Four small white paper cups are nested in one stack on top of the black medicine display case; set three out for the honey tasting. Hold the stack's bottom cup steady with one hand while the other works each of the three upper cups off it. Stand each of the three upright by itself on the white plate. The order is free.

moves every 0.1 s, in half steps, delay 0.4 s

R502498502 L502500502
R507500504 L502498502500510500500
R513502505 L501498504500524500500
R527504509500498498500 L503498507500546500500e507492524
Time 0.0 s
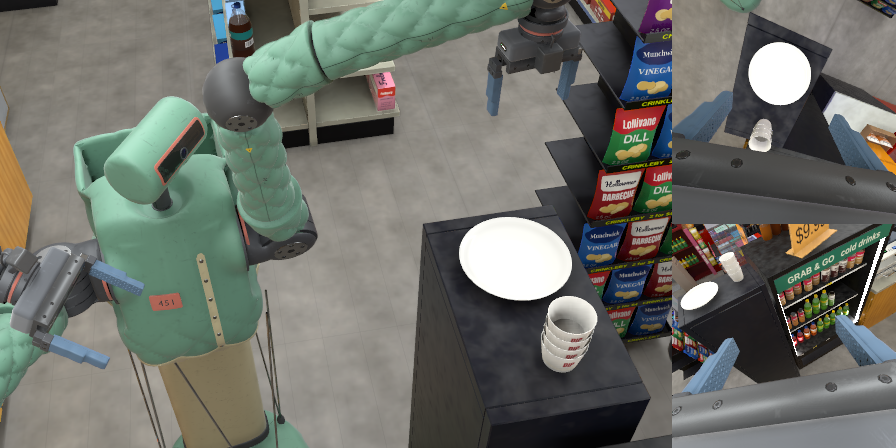C546 R421710409588544482479501402110e313790392 L566693499500600500595500530110e452690511

R544508515498496498500 L503500507500566500500
R564514517498494498500 L502498509500584500500e509482555
R578518518499494496500 L503500507500596502500e515480566
R586522517501494494500 L503498505498606502500e516486550
R591522516501492494500 L504498503498610500500e513496515
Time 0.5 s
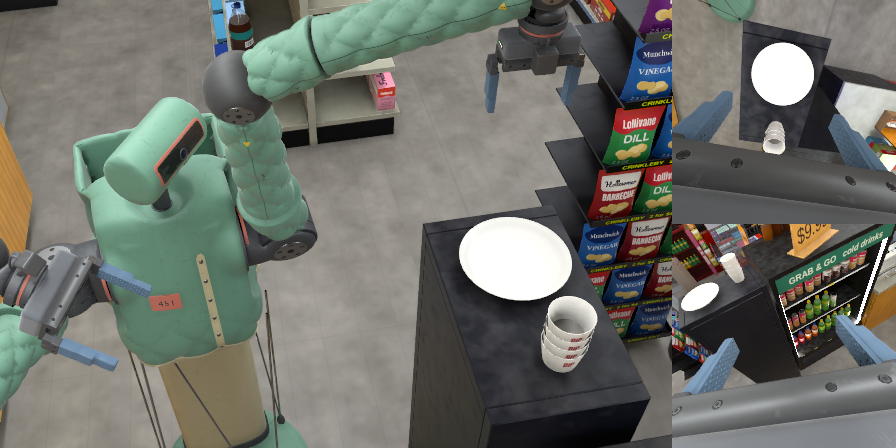C546 R427712409589543483480501402110e317791391 L566693499500600501600500498110e452688517

R589522514499492496500 L500498500500610500500e510502492
R589524514499492496500 L498498500500612500500e507502485
R583524515499494494500 L498498500500610500500e507502485
R582522519499494494500 L495496505500610500500e507504487
R585522521499492494500 L495496507500608500500e507504487
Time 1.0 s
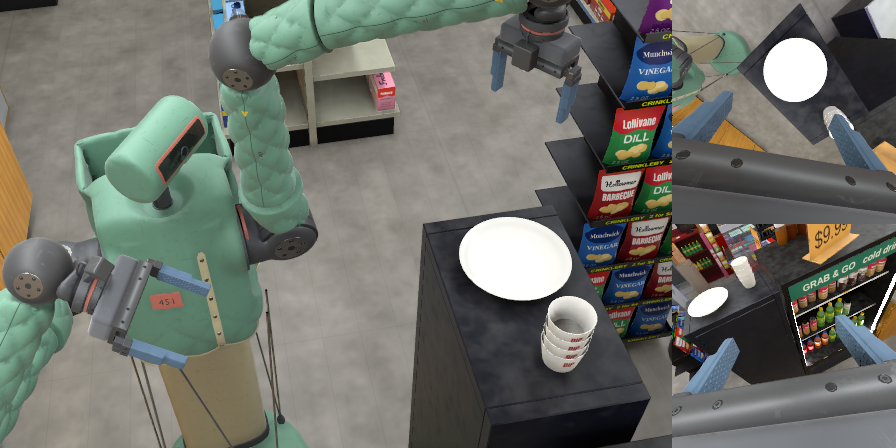C546 R449718414591540489487502401110e332795388 L567693500500600501555501417110e453684529

R584520521499492494500 L496496507498598500500e509504485
R584522519499494496500 L499498506498586500500e509502484
R584522517501494496500 L497498504500572500500e509504484
R587524515501492494500 L499500496495556497500e506504483
R587524515499492494500 L503504486485540493500e500504482
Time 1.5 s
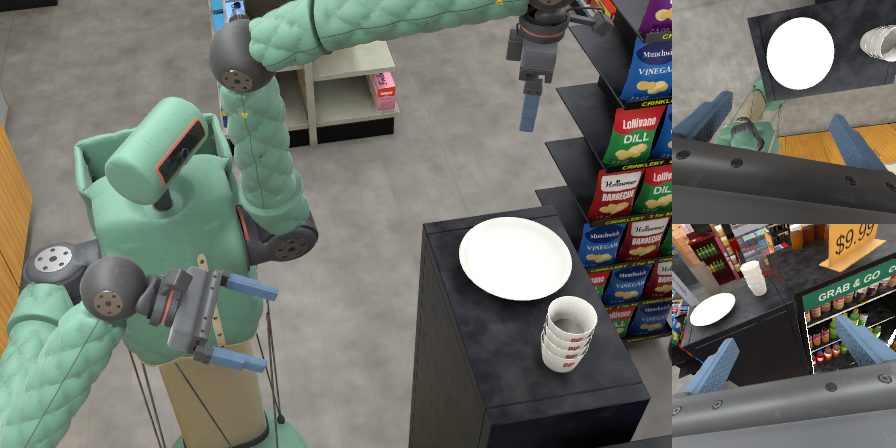C546 R473725417593535495494502400110e348800387 L567693499500600501461501408110e453684530

R581520514499494494500 L507512473479528492500e498504481
R580522516499492494500 L509520463477526491500e501504484
R580522516499492494500 L514528450475526491500e506508471
R582522517499494494500 L520536439475526491500e509512447
R582520517499494494500 L525546427475526491500e511520423
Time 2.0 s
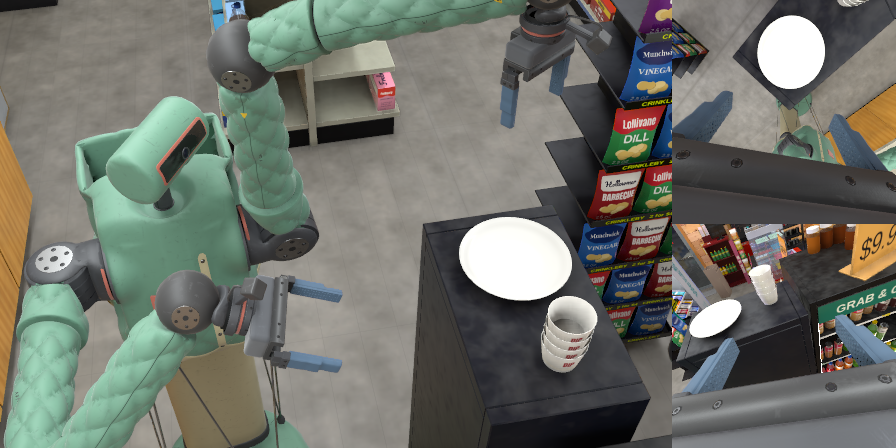C546 R497731421595531501500502400110e365805389 L569695496503600491423497436110e451684529

R585524515501492496500 L524552419476528489500e513528405
R583524513501492496500 L521554416476526489500e515530407
R580522516499494494500 L519554418476526489500e518524430
R582522520499494494500 L514558421475526491500e521524437
R579522522499492494500 L510558429477526491500e524518454
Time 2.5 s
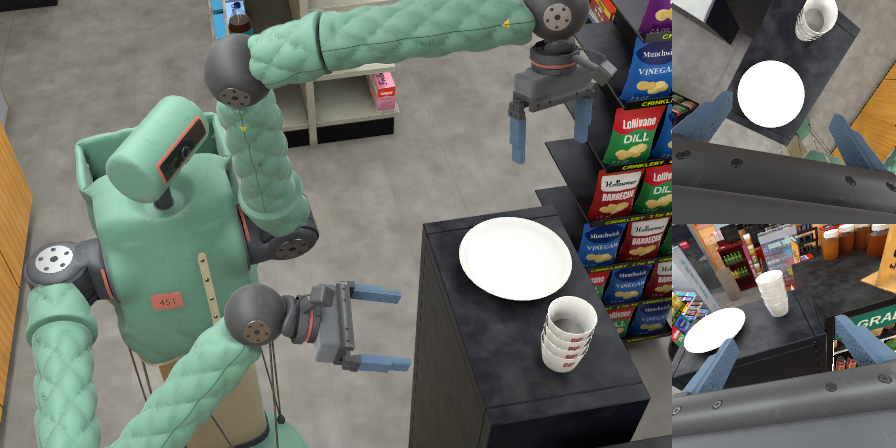C546 R520738425596527508508502400110e382810393 L575706479506595468409492459110e451688517

R578528520499492494500 L506556430477526491500
R576534519499494494500 L503554433477524491500
R572538519499494494500 L500550439479520492500
R570542516499494494500 L499546443483520493500e531510476
R559542512501494496500 L497536453487516493500e529520455
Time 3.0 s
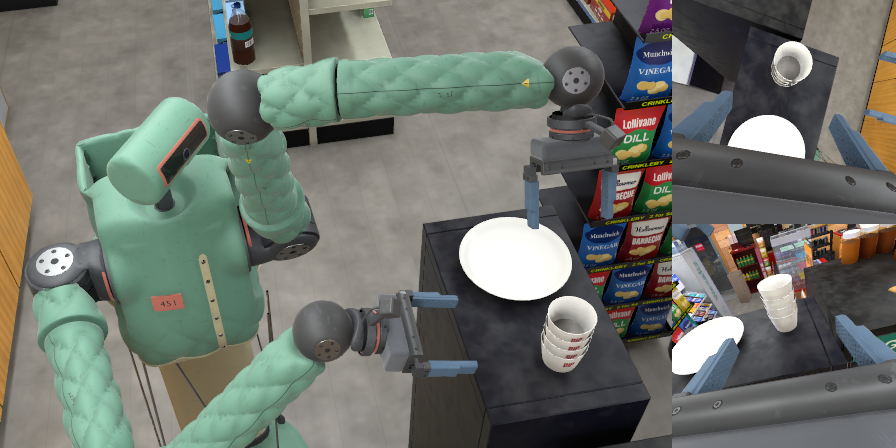C546 R543746429596523515515501401110e399815399 L581723457503585448401494484110e453691506

R547536511501494496500 L496530460489514496500e526522454
R529528510501496496500 L495520473491510496500e524514470
R516516509 L495510487493506496500e526508485
R506504509 L494502499e523506486
L495496505498502500500e522506484
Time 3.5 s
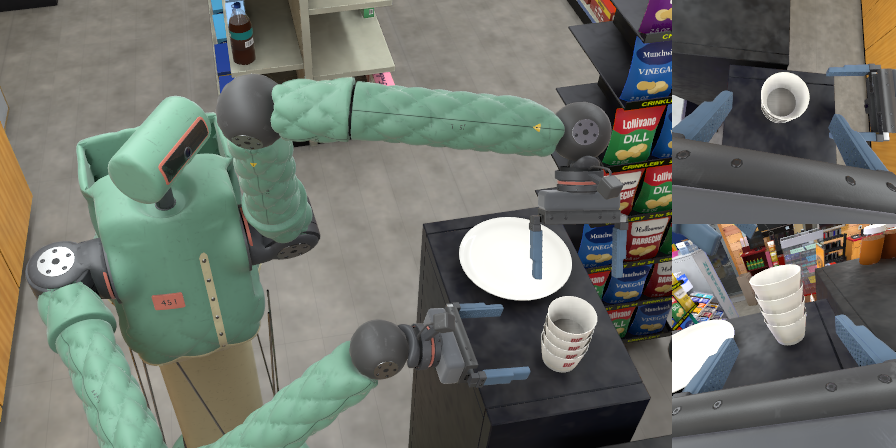C546 R561757432596518520521500402110e410823405 L582735442498577436400499501110e456693501

R495496505 Le524508484
L496496501
hold
hold
hold
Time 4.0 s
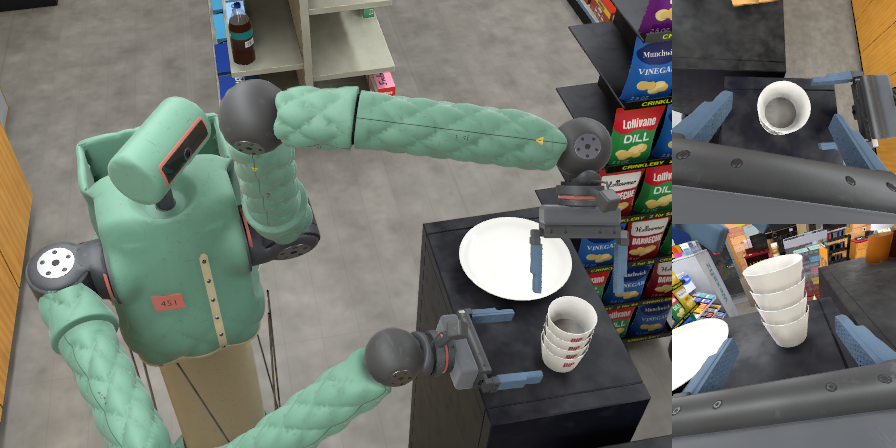C546 R564760434596518521521500402110e412825406 L582737440497574433400500505110e457693502

R493494503 L493494503
R491492504 L491492504
hold
hold
hold
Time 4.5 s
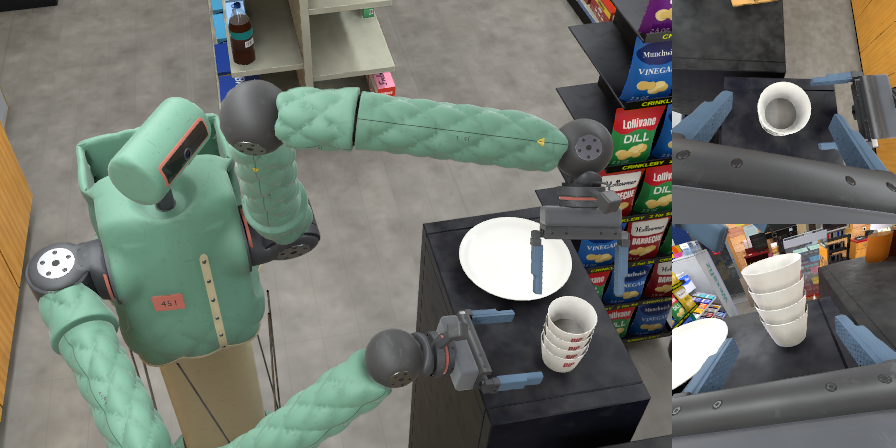C546 R564760433596518521521500402110e412825406 L582737440497574433400500505110e457694501

R504500503500498500476
R513504505
R529508508
R543512511498500498500
R552510515e536492524
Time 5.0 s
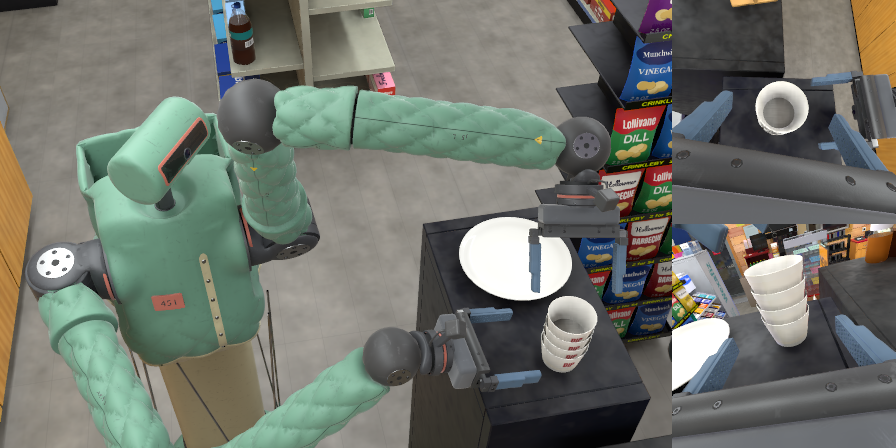C546 R564760433596518521521500402110e412825406 L581737440497574433400500505110e457694501

R554506515e531468518
R542500513e525466515
R529500508
R517498507e522492515
R511496506e515484509
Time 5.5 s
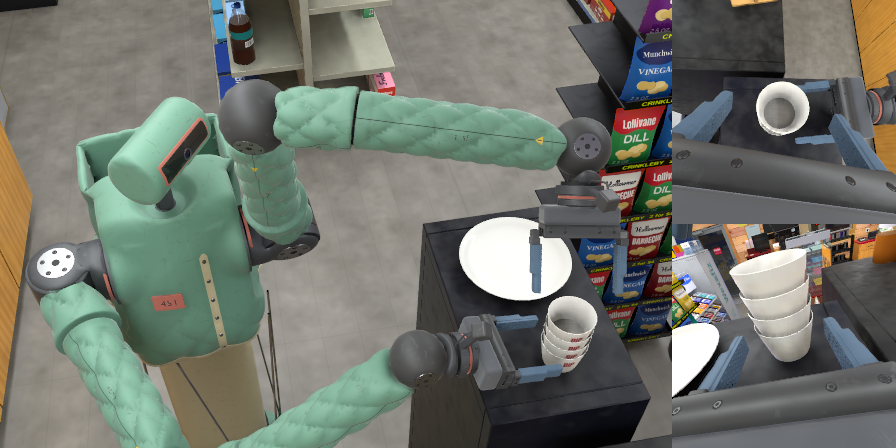C546 R577763436596517522522499402086e419821410 L581737440497574433400500505110e457693502

R504494503
R500496502
hold
hold
hold
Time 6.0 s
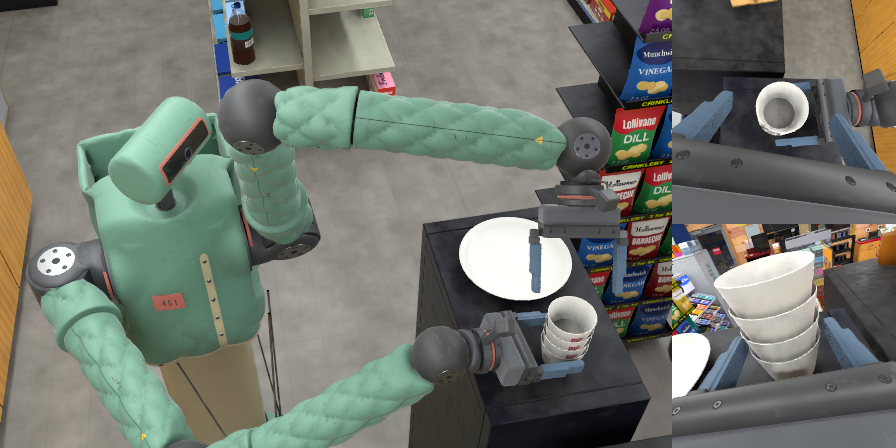C546 R583763437596517522522500402086e421816412 L581737440497574433400500505110e456693501

hold
R493496505
R493494505
hold
hold
hold
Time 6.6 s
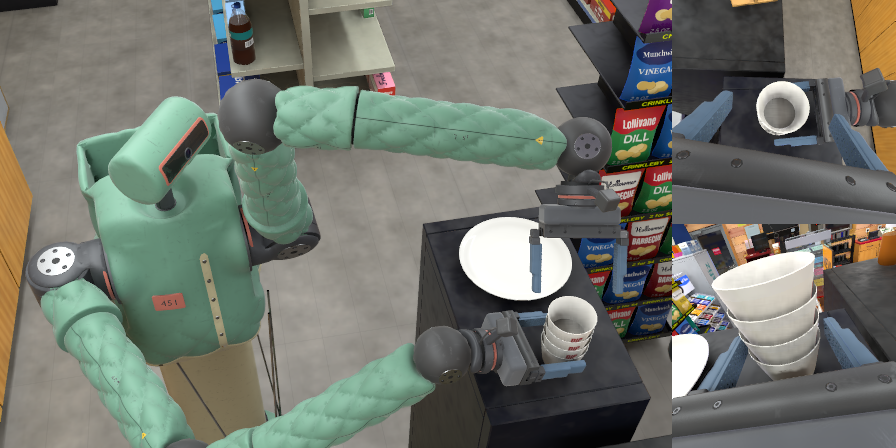C546 R583764437596517522522500402086e421816412 L581737440497574433400500505110e457693501

R495498503500500500497 L496500499500500500497
L495504493
R495496503500500500497 L493514484
L492520478500500500497
R496496501500500500497 L492528480
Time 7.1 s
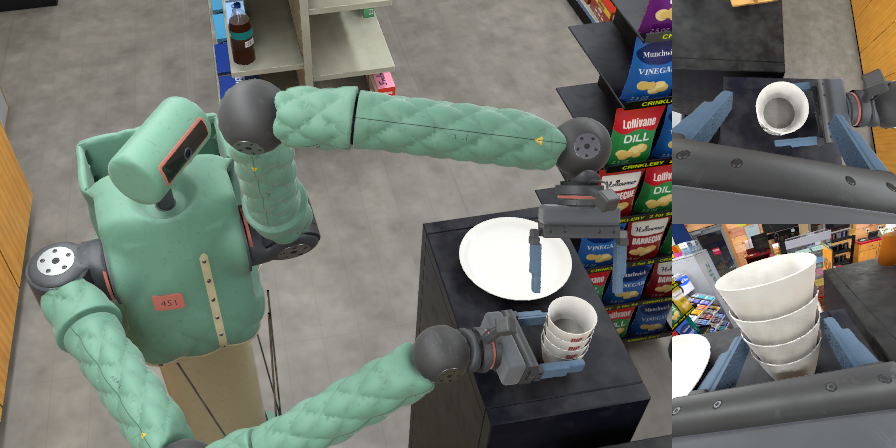C546 R583763437596517522522500402083e421816412 L581737440497574433400500505110e457693501

R496496501 L493530486500500500497
R495496503500500500497 L495524497
L495516503498498500497
R495496505500500500497 L497510505
L495506503500500498497
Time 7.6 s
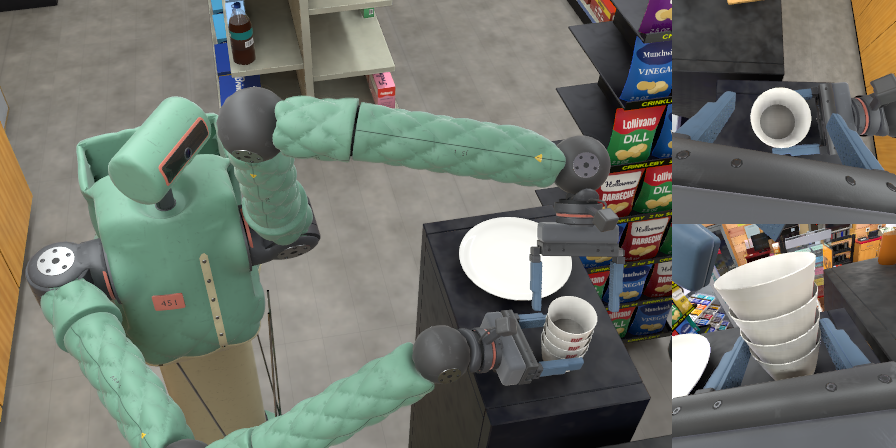C546 R583764437596517522522500402077e421816412 L580744435497575433400500505101e456695498

R495496503500500500497
R496496501 L496498501500500500497
L496496501500500500500
L495496503500500500497
L495496503
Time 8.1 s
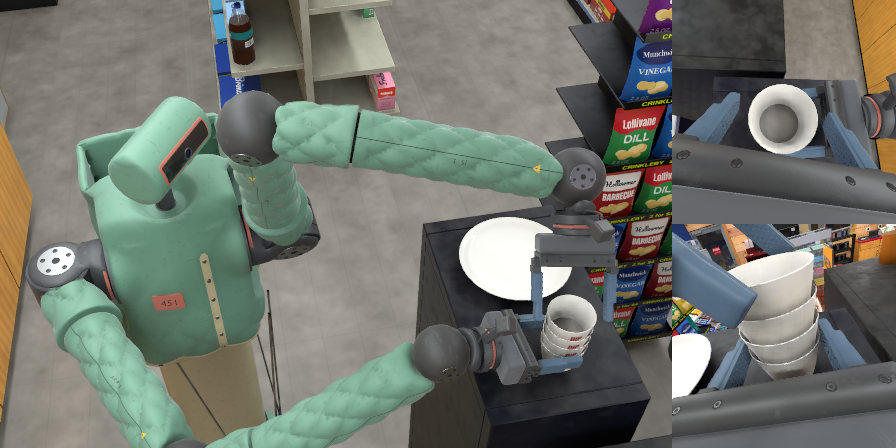C546 R583763438596517522522500402072e421816412 L580747435497574433400500504095e456696497

L497496504500500500497
hold
R497496505
hold
R495496503
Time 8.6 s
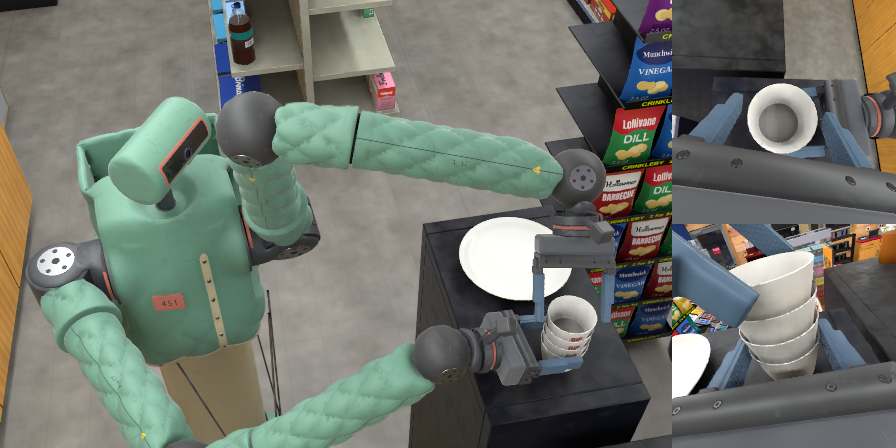C546 R583763437596517522522500402072e421816412 L581747435497574433400500504086e456696497

hold
hold
L495496503500500500478
L495496503
hold
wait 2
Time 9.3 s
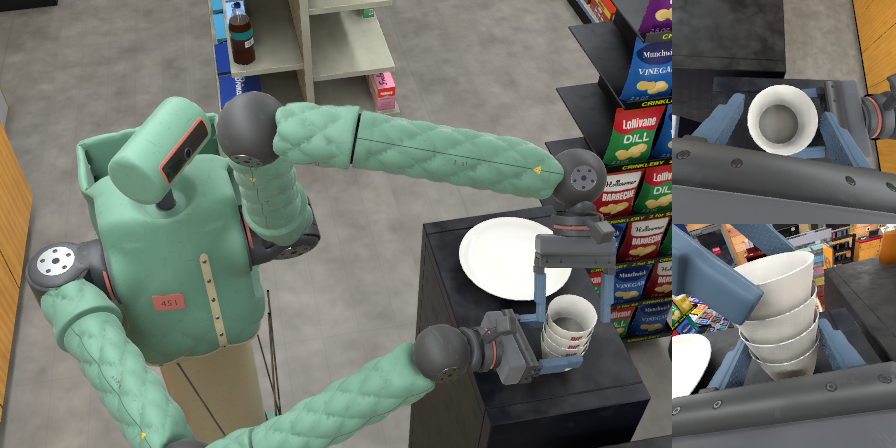C546 R583763438596517522522500402072e421816412 L581747435497574433400500504086e456696497

hold
hold
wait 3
L495496505
hold
hold
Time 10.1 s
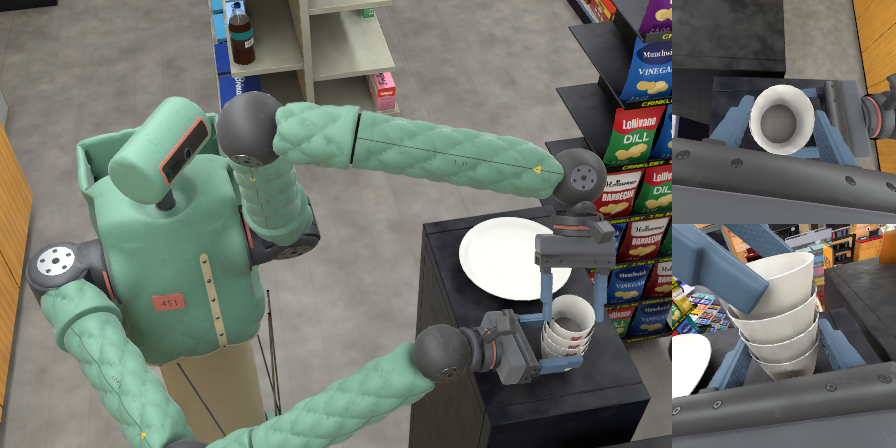C546 R583763438596517522522500402072e421816412 L581747435497574433400500504066e456696497

R496496501500500500497
hold
hold
hold
hold
L495484503
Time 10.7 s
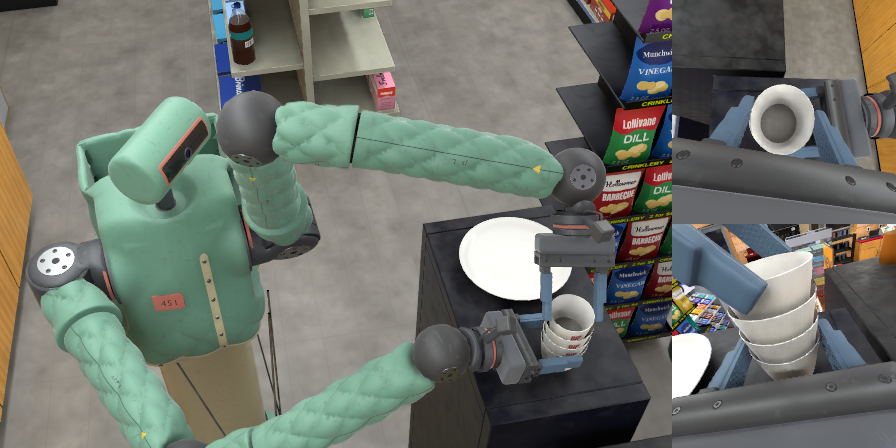C546 R583763438596517522522500403072e421816412 L580747435497574433400500504066e456696497

L495468505500502500500
R495498503 L492440509500506498500
R495498505 L486426520500508500500e524492515
L475440554500510500500e512484531
L464472587500512500500e496492518
L457498603500512500500e486502499
L455514603500512500500e485500505
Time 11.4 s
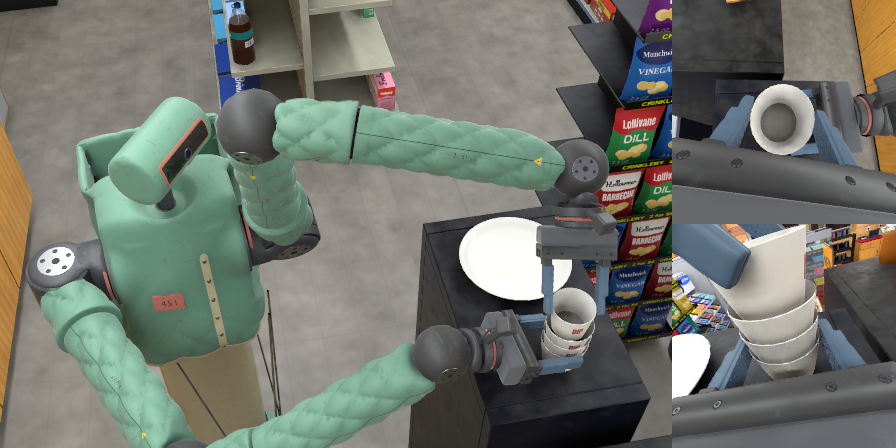C546 R583764437596517522522500402072e421816412 L580739436496575433400501507066e456694500

R496498499 L455524601500512500500e489490522
L457530603500512500500e493496507
L459532604500512500500e494504491
L459534600502510500500
L461536592502510500500
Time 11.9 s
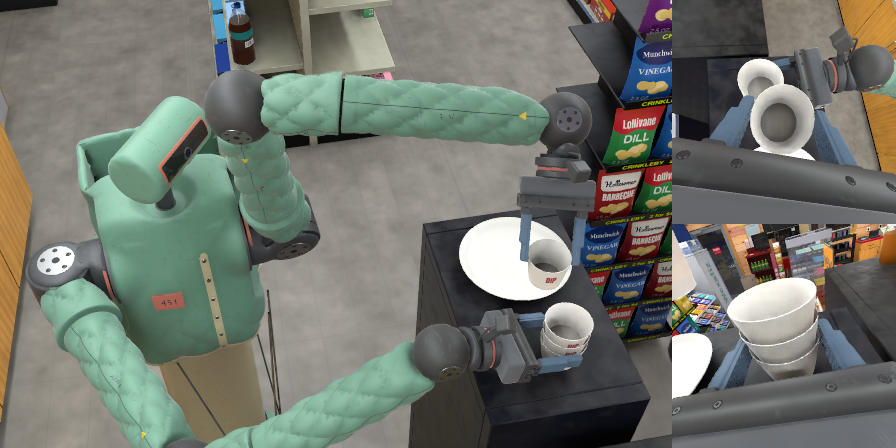C546 R583764438596517522522500403072e421816412 L571736459489574434401500517066e449691509

L465540583502510500500e507498504
L474546558502508500500e513504484
L483550533
L491544513
L495530505
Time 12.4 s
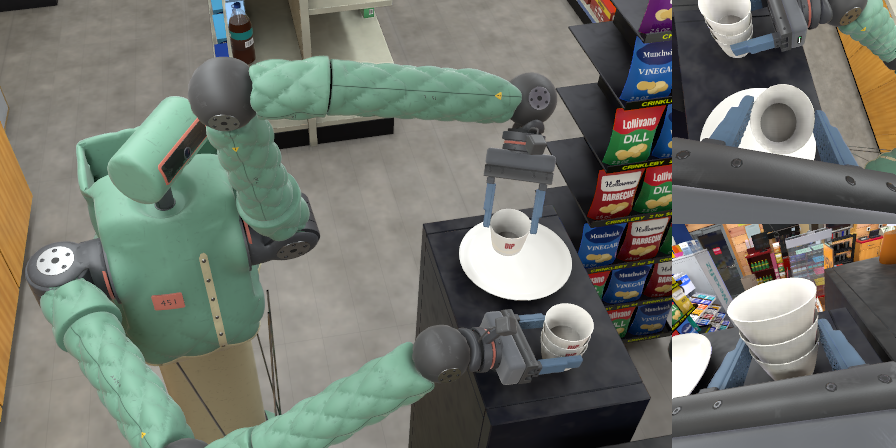C546 R583764438596517522522500403072e421816412 L561746484483574435403501526066e444689513

L495514503
hold
hold
hold
L498502502
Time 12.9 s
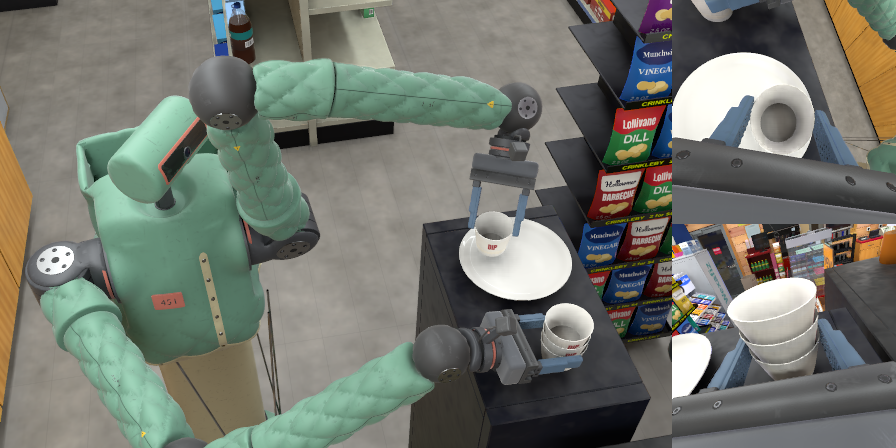C546 R583764438596517522522500403072e421816412 L559757490481574436404500529066e445690512

L500508500502500498500
L500512500504500499500
L498514502
L496512501502500500500e518510471
L495508503e518514463
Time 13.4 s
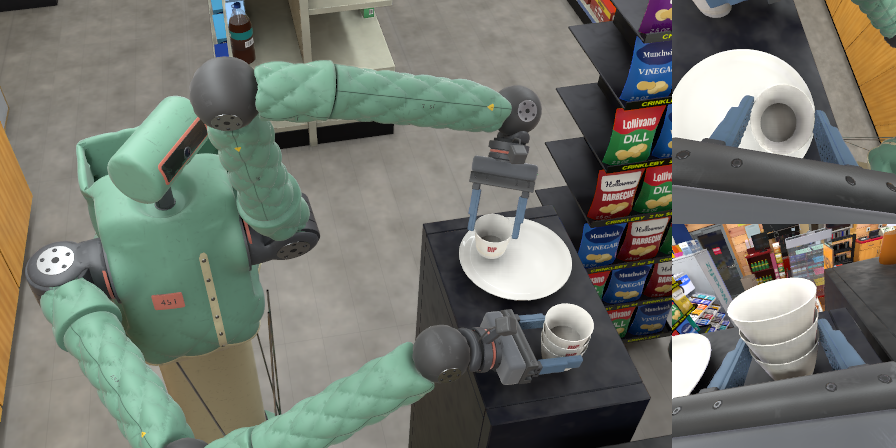C546 R583764438596517522522500402072e421816412 L559758490481575436404500529066e446690511

L496504501e517512469
L495504503e516508479
hold
hold
hold
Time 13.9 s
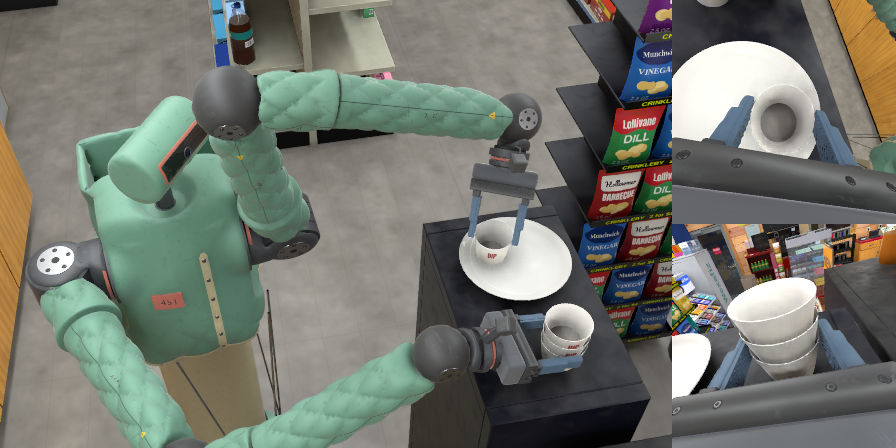C546 R583764438596517522522500402072e421816412 L559762490481576438404500529066e446692506

L498496502500500500519
hold
hold
hold
L495494503
L495486503e510498502
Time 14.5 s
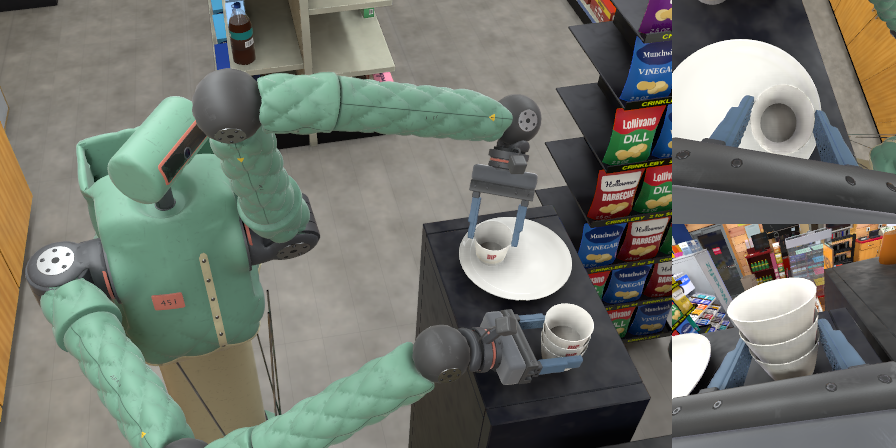C546 R583764438596517522522500402072e421816412 L559762490481576438404499529066e447692506

L495472503e505492515
L495450503e501494515
L496432497e501498504
L507428473
L517436444
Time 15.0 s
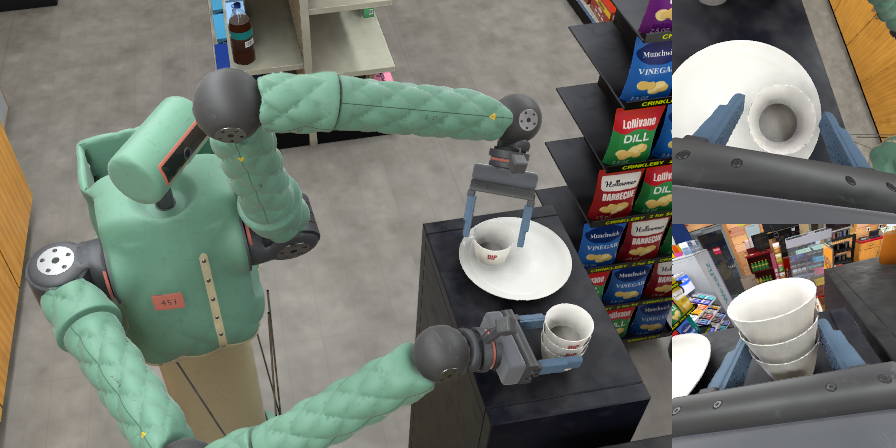C546 R583764437596517522522500402072e421816412 L559761490481576438404499529085e446691509

L529456418500502498500
L534476403
L537488399e549518449
L534488401e551520451
L534486403e553522449
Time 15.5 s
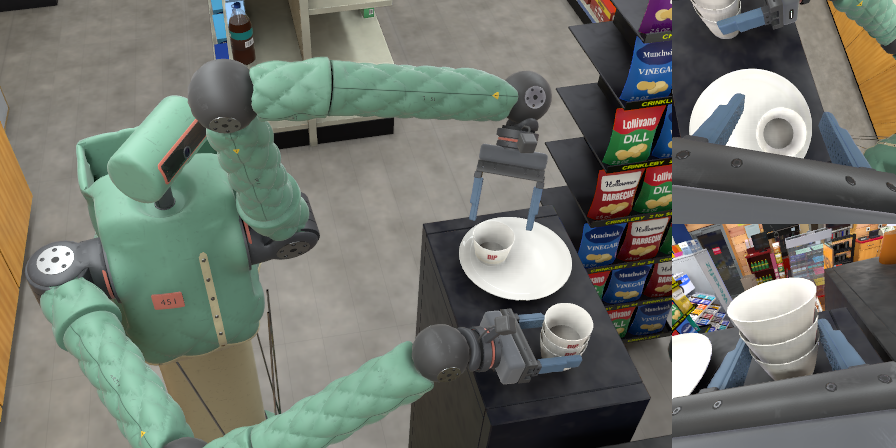C546 R583764438596517522522500402072e421816412 L562745482481576438404500529085e447691507

L531488404e555526450
L534488403e557528448
L531492406e559530449
L525510427498500498500e550526455
R495498503500500500497 L514530452
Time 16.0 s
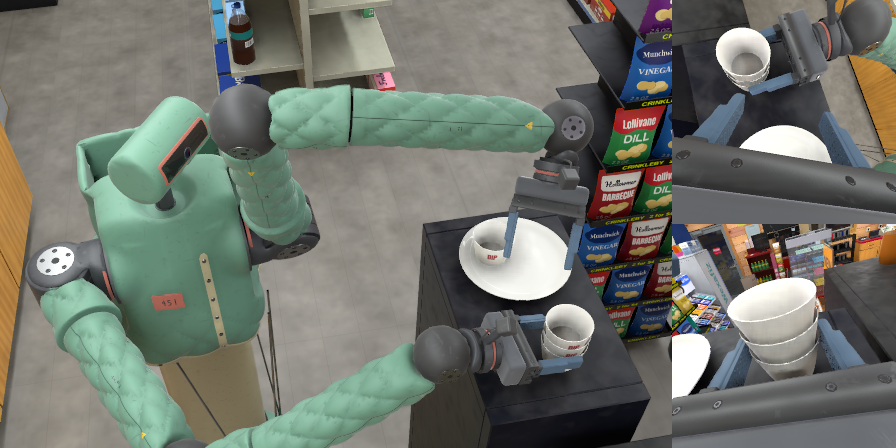C546 R583764437596517522522500402071e421816412 L573742455481577439405500530085e456696496

L504540478
R495498505 L499542496500500500500
L495532503
L495520503
hold
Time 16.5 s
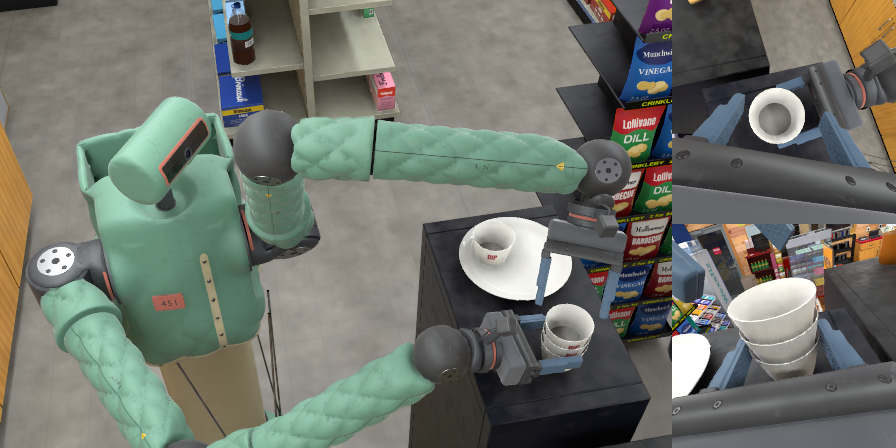C546 R583764437596517522522500402071e421816412 L580746435481577439405501530085e463700488

hold
hold
L498496502500500500479
hold
hold
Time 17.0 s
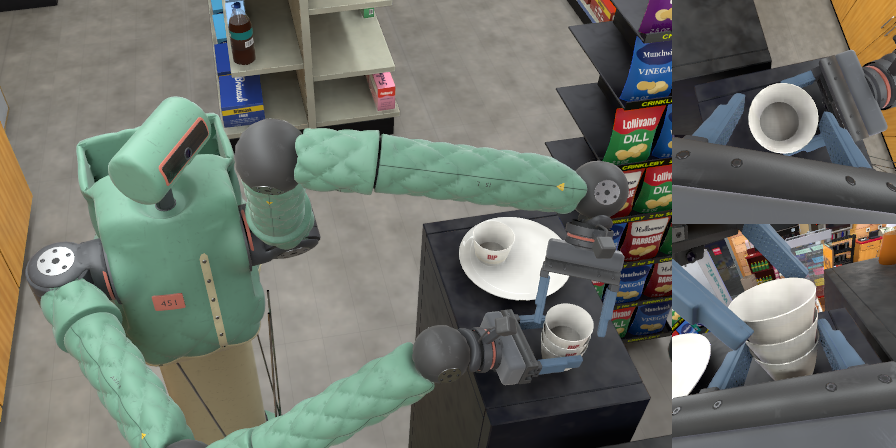C546 R583764437596517522522500402071e421816412 L580753435481577439405500530085e464701487

hold
hold
hold
hold
R495498503500500500500
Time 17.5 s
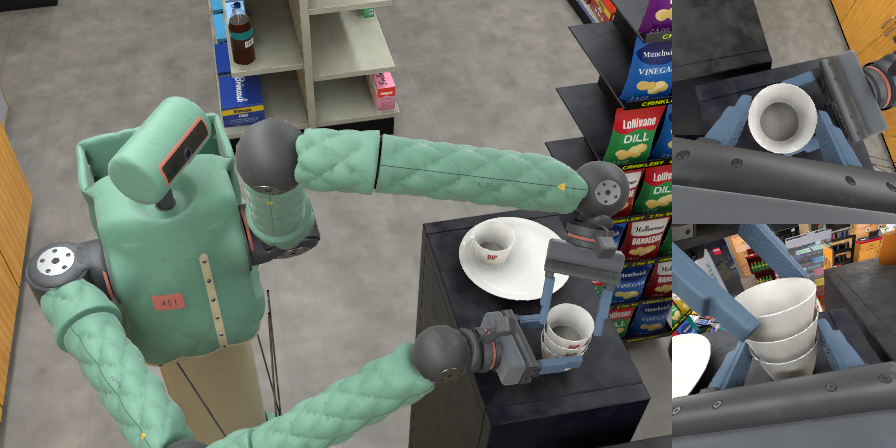C546 R583764437596517522522500402071e421816412 L580753435481577439405500530068e464701487

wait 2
L495486503
L495472503500504498500
L495448507500510498500
L493434515500518500500
L491442547498524500500
R497498504 L490460582498528500500
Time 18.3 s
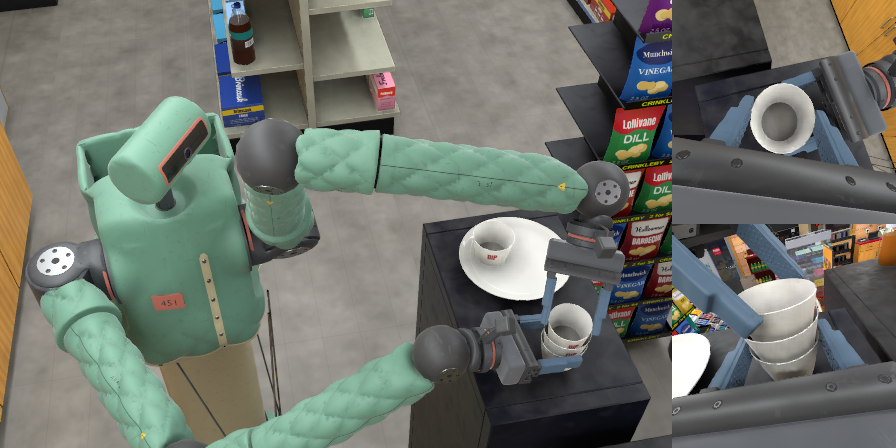C546 R583764437596517522522500402071e421816412 L580751435481577439405500530067e464701487

L490482602500526500500e542480547
L490496608500526500500
L488502610500526500500
L488504608500526500500
L489504606500524500500
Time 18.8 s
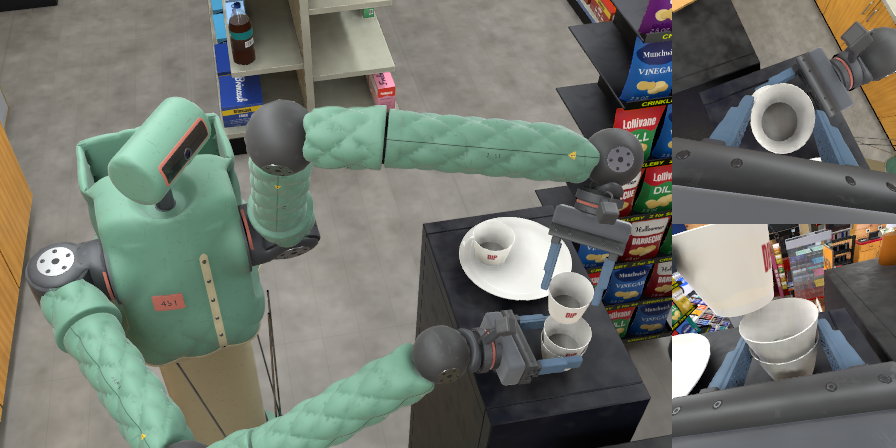C546 R583764437596517522522500402071e421816412 L579739447470577443412501548067e469695499

R494498501 L490506608502524500500
L490510602502526500500
L490516592500524500500
L492528568500516500500
L493538544502510500500
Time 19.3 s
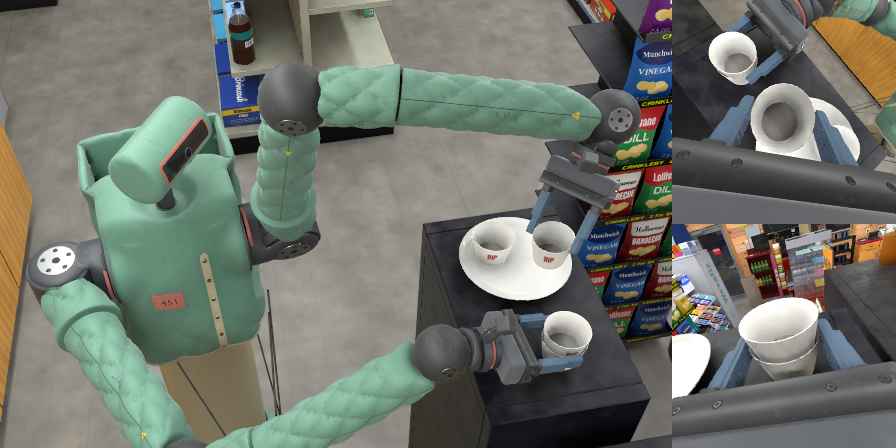C546 R583764438596517522522500402071e421817412 L577741475458576451425501566067e473690513

L494548519e530506494
L497548505
L497540504
L497526504
L495512503
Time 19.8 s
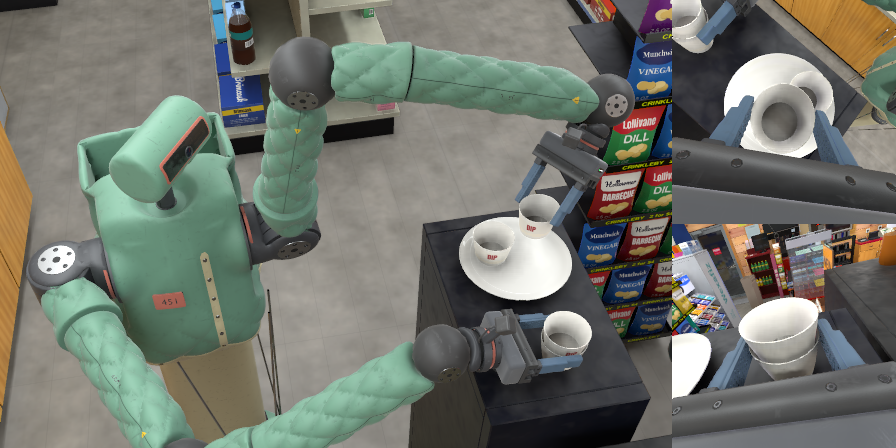C546 R583764438596517522522499402071e421817412 L576749493450576459436500577067e477688521

hold
hold
L496502499499500496500
L498508500
L498512500499500496500
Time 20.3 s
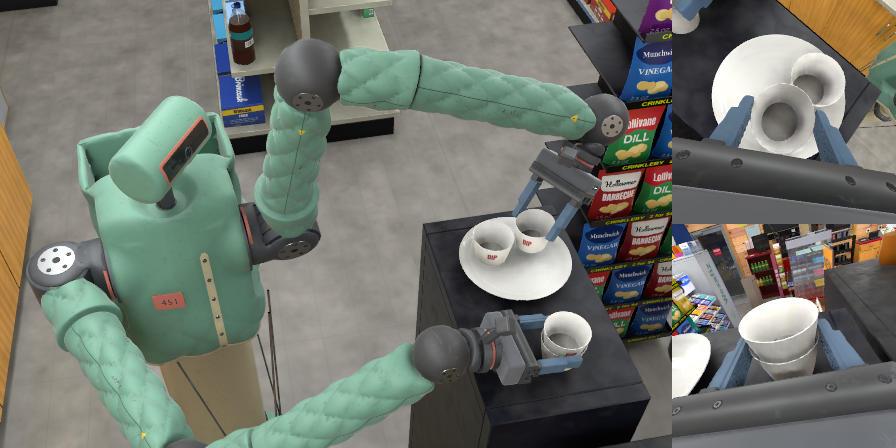C546 R583764438596517522522500402071e421817412 L576757493450576459436500577067e478688520

L498514500
L498512500
L498508502
L497504504
L495502503
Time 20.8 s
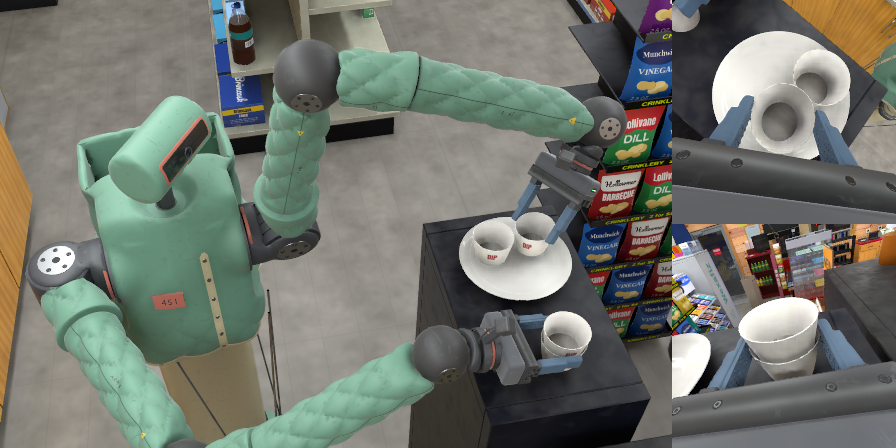C546 R583764438596517522522500402071e421817412 L577760493452577458437502577067e478688519

L496500501
L496498501
hold
hold
L495498503500500498518
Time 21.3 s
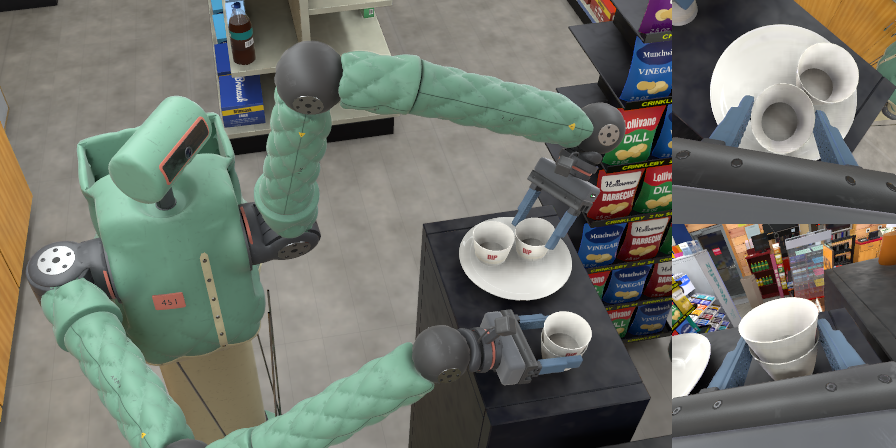C546 R583764438596517522522500402071e421817412 L577762493452577458436502577067e478688519

hold
L496498501
hold
Le520504500
Le522498521
Le526494534
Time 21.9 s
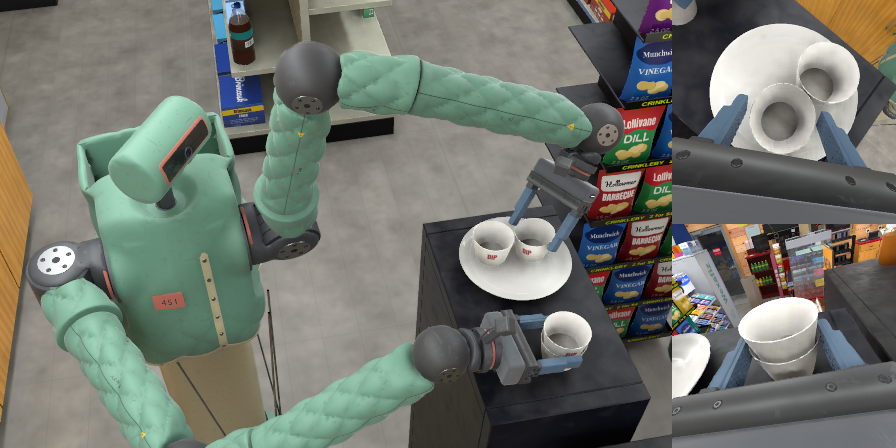C546 R583764438596517522522500402071e421817412 L577763493453578458436503577085e478688519

R497498504 Le527494538
L495494503e526496534
L496484501e521500516
L496472501500496500500
L497454495500486500500
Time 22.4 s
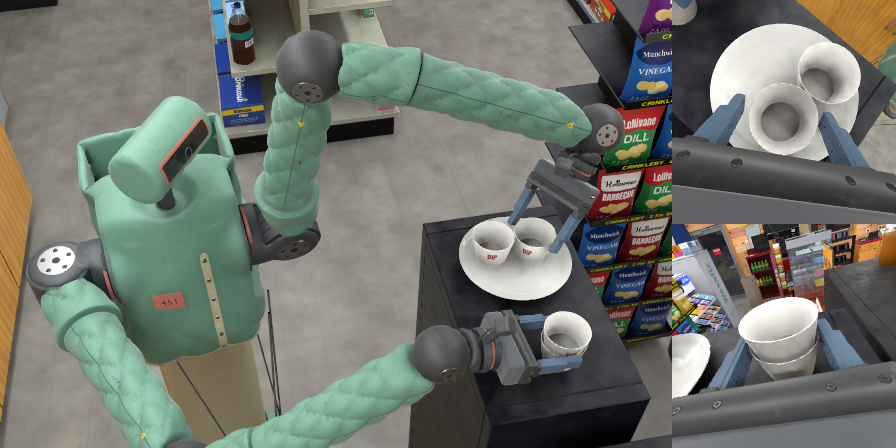C546 R583764438596517522522500402071e421817412 L577763493453578459437503577085e479686527

R494498501 L498444487500476500500
L498448467500470500500
L498462447500466500500
L502476427502464500500
L502486417502464500500
